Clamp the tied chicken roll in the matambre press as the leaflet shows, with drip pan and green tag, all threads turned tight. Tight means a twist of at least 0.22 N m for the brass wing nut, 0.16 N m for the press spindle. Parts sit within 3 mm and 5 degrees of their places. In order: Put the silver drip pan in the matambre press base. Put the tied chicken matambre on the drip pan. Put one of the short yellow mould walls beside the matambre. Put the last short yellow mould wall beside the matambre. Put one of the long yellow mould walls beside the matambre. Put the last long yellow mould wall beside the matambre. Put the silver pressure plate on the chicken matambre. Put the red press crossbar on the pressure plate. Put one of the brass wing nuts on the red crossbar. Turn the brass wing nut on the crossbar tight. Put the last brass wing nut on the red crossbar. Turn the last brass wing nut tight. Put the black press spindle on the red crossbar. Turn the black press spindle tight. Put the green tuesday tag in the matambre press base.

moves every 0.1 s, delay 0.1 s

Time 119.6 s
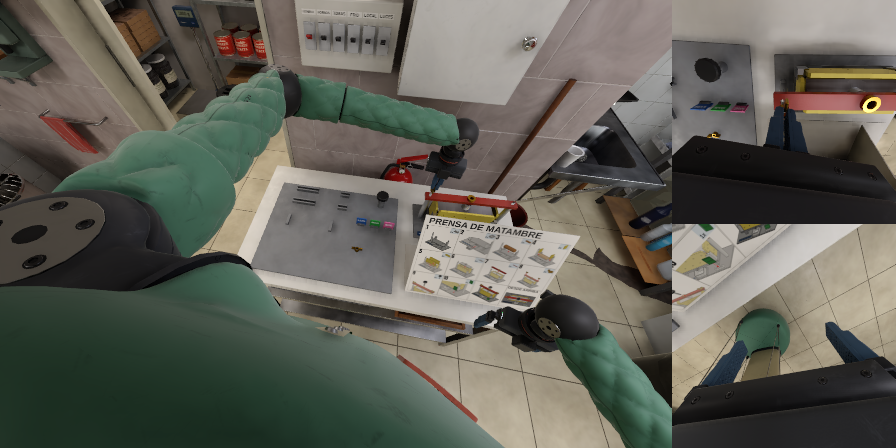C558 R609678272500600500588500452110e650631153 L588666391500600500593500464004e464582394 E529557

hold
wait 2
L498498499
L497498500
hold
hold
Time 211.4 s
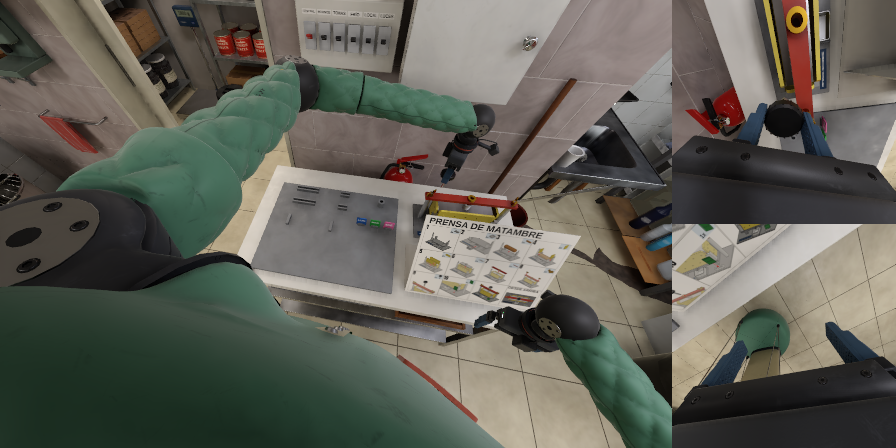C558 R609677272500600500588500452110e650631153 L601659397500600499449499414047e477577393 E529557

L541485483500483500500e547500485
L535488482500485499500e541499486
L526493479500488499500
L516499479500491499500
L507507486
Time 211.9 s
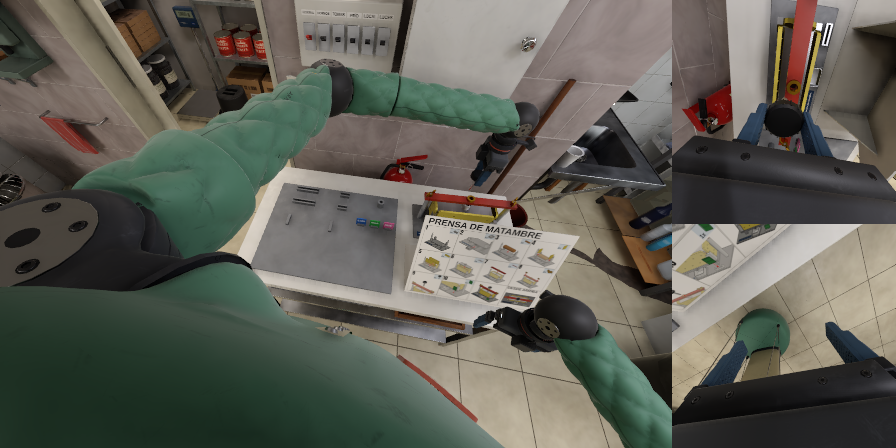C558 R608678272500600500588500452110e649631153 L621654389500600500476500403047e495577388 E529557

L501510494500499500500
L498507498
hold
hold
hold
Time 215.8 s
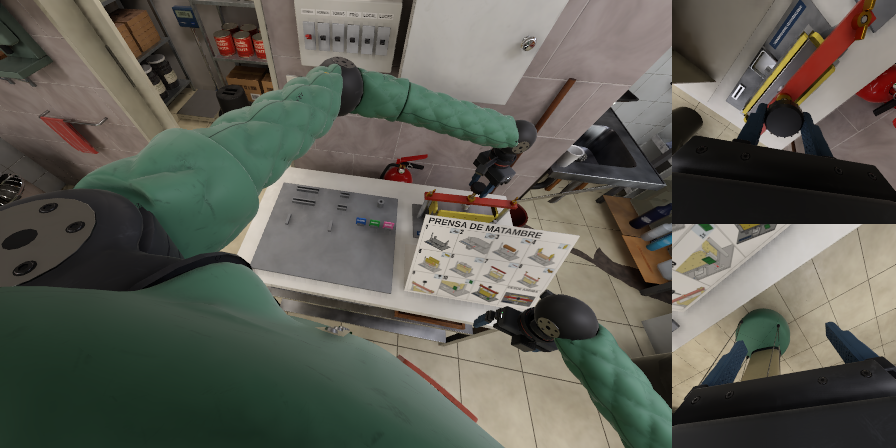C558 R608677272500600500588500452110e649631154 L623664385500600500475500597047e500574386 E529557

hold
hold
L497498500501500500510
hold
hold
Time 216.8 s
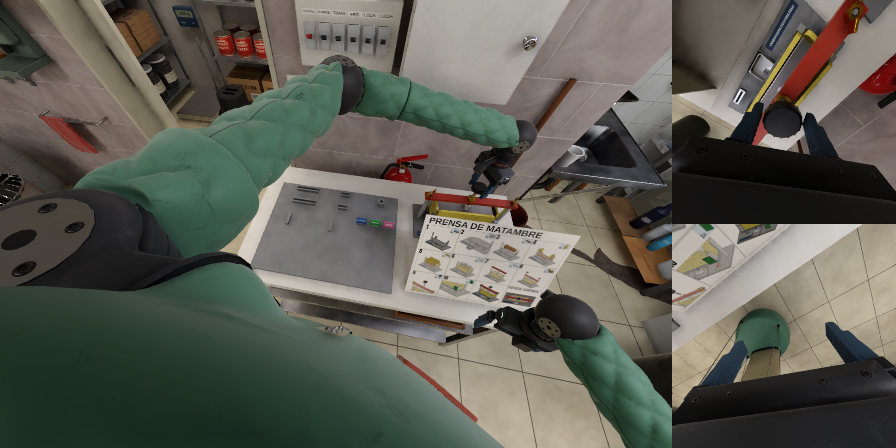C558 R609677272500600500588500452110e649631153 L623664385500600500468500595057e500574386 E529557

L498498499500446500500
L498498499500446500500e506506496
L498499499500446500500
L499498500500446500500
L499498499500446500500e506508495
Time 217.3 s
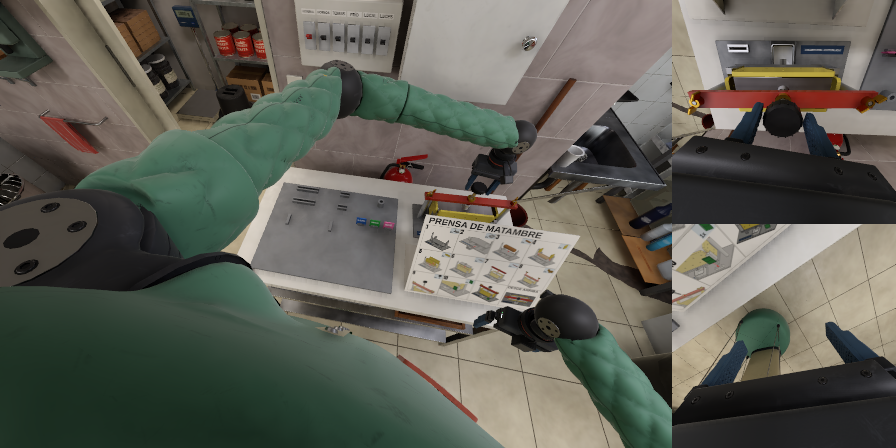C558 R609677272500600500588500452110e649631153 L623664385500600500404500528057e499576386 E529557

L498499500500445500500
L499498500500446500500e506508495
L498499499500446500500
L498498499500445500500e506507496
L498499499500446500500
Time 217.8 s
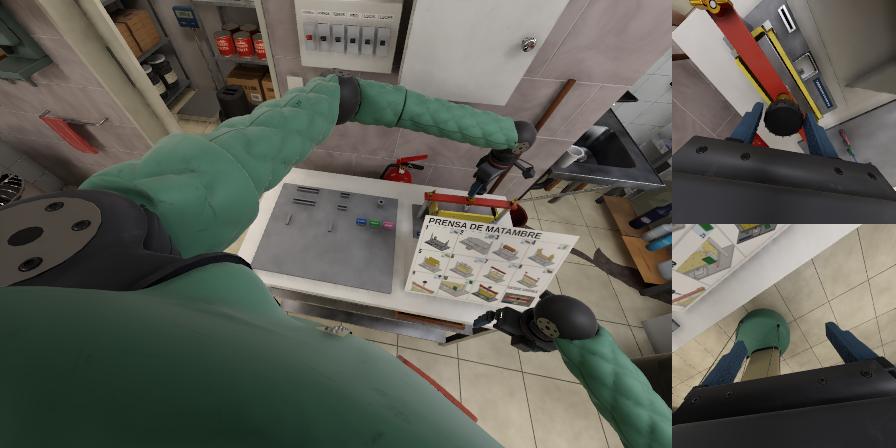C558 R609678272500600500588500452110e649631153 L623664385500600500423500436057e499580385 E529557

L499498500500445500500
L499498499500446500500e506509495
L498498500500447500500
L498498500500446500500
L498499499500446500500e505510495
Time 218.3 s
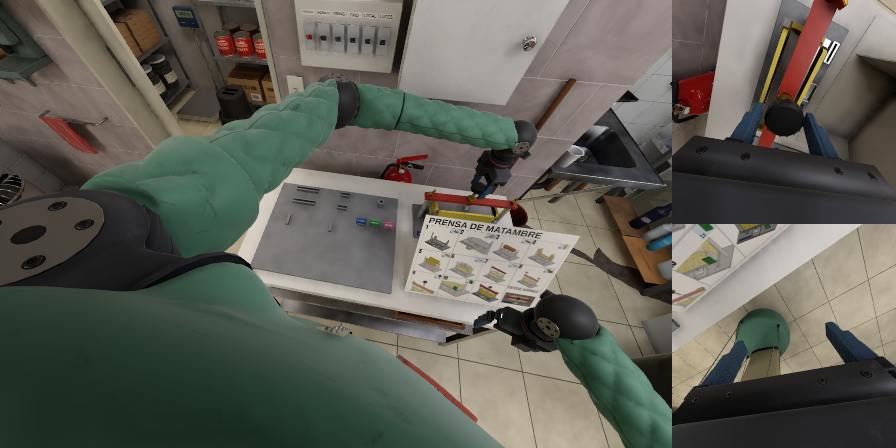C558 R609678272500600500588500452110e649631153 L623664385500600500511500401057e498583385 E529557

L498499499500446500500
L499498500500445500500e506510494
L499498500500446499500
L499498499500446499500e505509495
L497500499500446500500
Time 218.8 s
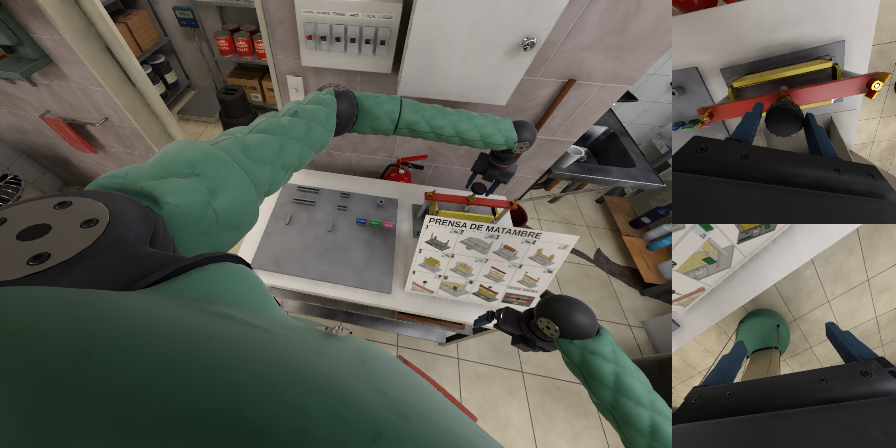C558 R609678272500600500588500452110e649631153 L623664385501600500588500453057e497587384 E529557

L498498500500446500500
L498498499500446500500e506513493
L499498499500446500500
L499499499500447500500e507511493
L499499499500446500500
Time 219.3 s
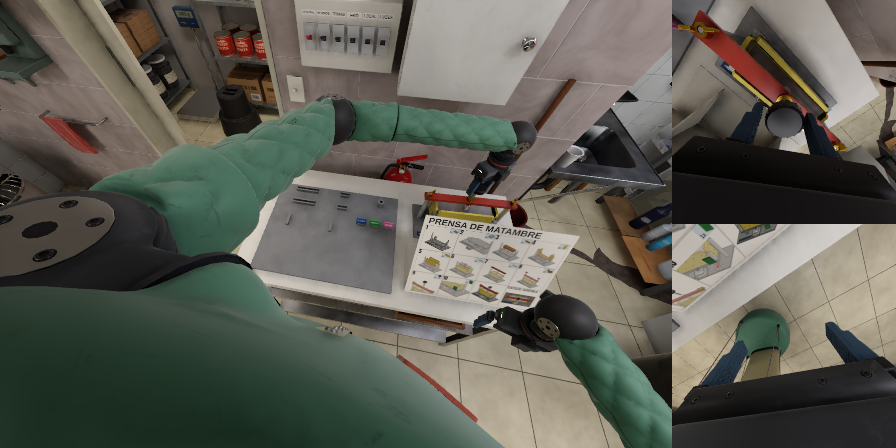C558 R609678272500600500588500452110e649631153 L623664385500600500588500547057e496592383 E529557

L498498500500447500500e506512493
L498499499500449500500
L498498500501467500500
hold
L498498499500498499500
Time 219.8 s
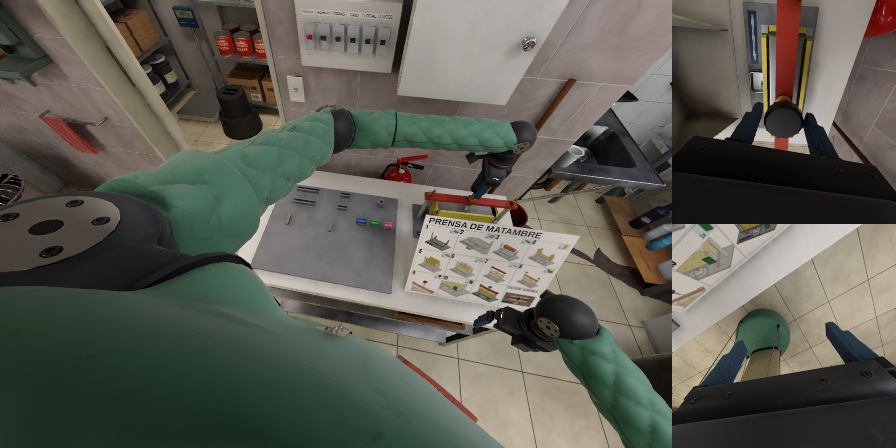C558 R609678272500600500588500452110e649631153 L623664386500600500530500595057e496598381 E529557

Le507499498
L498499500500500500500
L499498500
L499499499500500500460
L499498499500500500460
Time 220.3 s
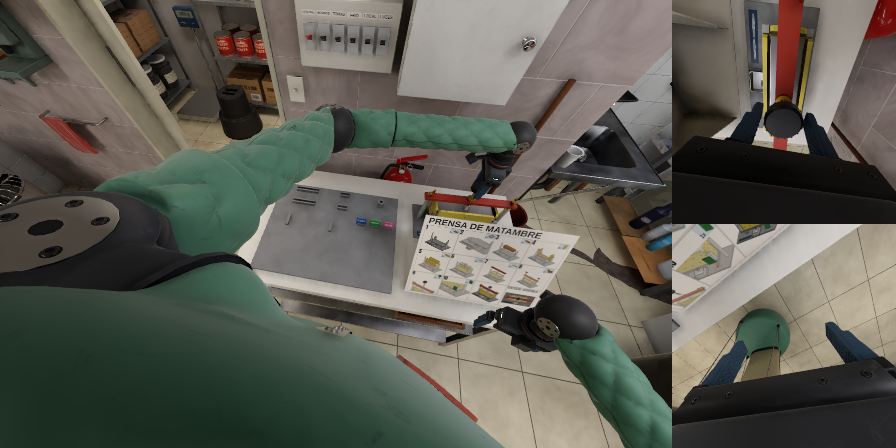C558 R609678272500600500588500452110e649631153 L623664385500600500530500595057e496597381 E529557

L498498499500500500460
L498498499500500500490
L498498499500504500490
L498498499500523500490
L498498499500544500500e508491500
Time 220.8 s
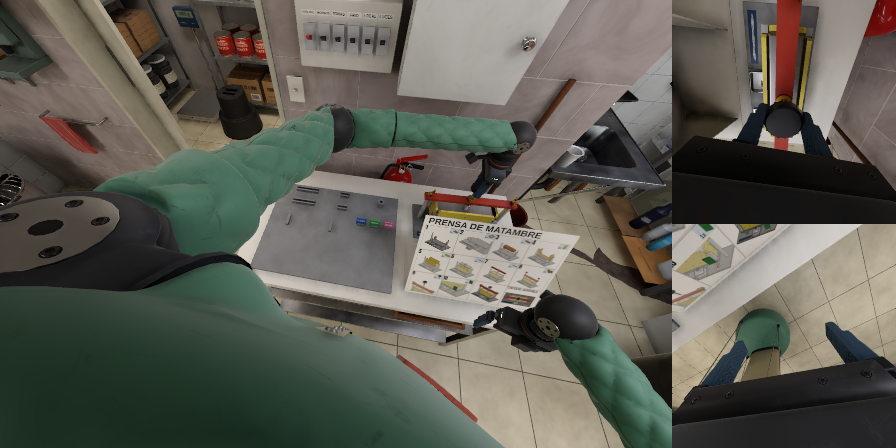C558 R609678272500600500588500452110e649631153 L623664385500600500535500594047e496597381 E529557

L498498499500555500500
L498498499500559500500e509488501
L498498499500558500500
L498498499500558500500e509490500
L498498499500559500500
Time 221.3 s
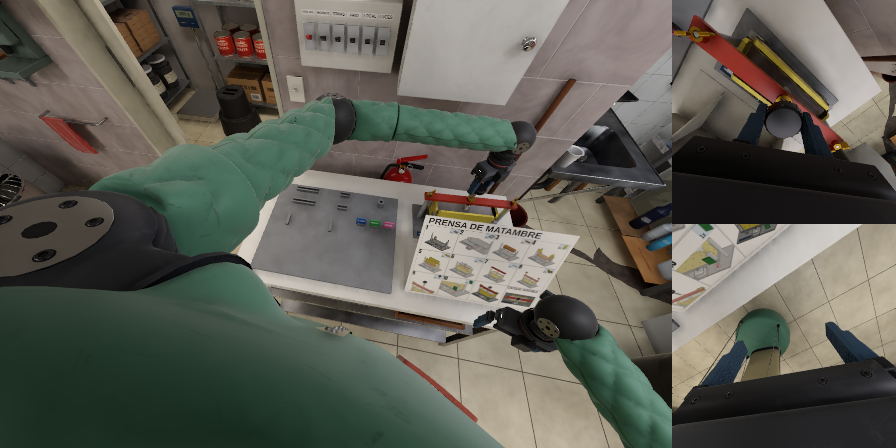C558 R608678272500600500588500452110e649631153 L623664385500600500597500523047e496592383 E529557

L498498499501559500500e508490500
L497498498501558500500
L497498498500558500500e508492499
L497498499500557500500
L497498499500558500500e509493498
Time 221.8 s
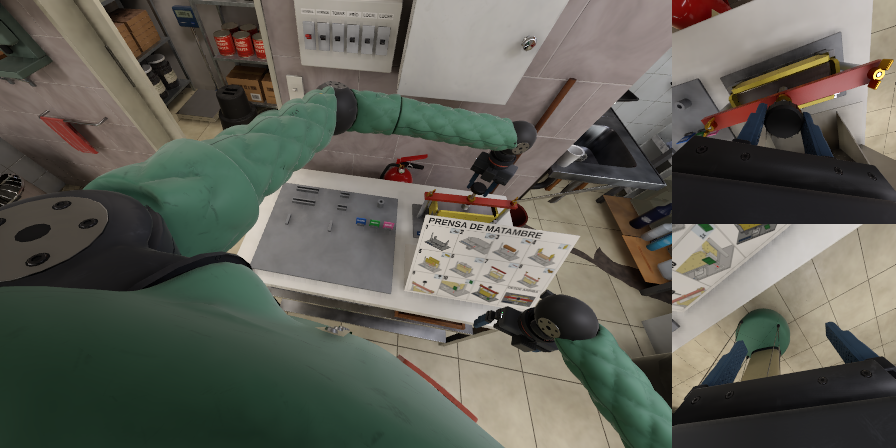C558 R608678272500600500588500452110e649631153 L623664385501600500569500427047e497586384 E529557

L496498499500558500500
L496498499500559500500e509494498
L496498499500559500500e509494498
L496498499500558500500e510495498
L496498500501557500500e509495498
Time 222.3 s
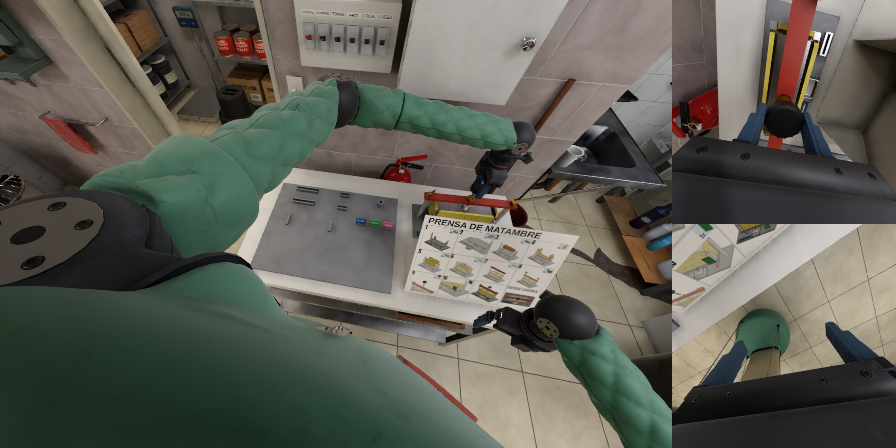C558 R608678272500600500588500452110e649631153 L623665385501600500472500404047e498582385 E529557

L496498500501558500500e510497497
L496498500501559500500e509497497
L496498501501559500500e509497497
L497498501501559500500e509497497
L497498501501557500500
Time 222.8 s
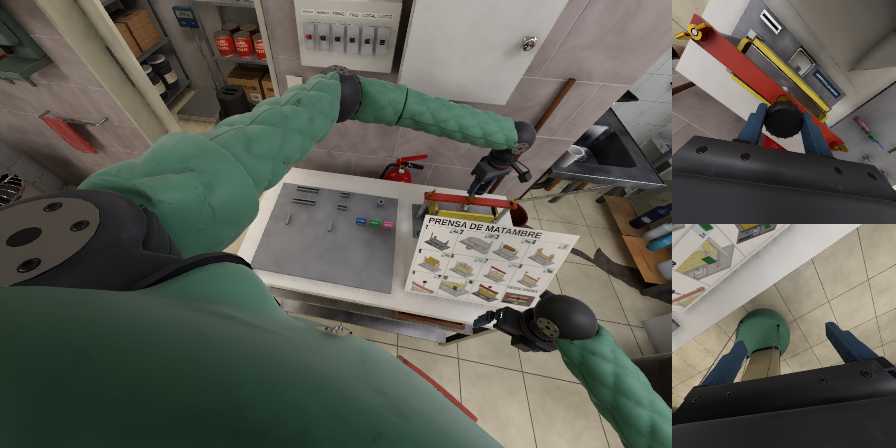C558 R608678272500600500588500452110e649631154 L623665385500600499403500476047e499579386 E529557

L497498501501557500500e507497497
L497498501501558500500
L497498501501559499500e509498497
L498498501501558499500
L498498501501558499500e508498497
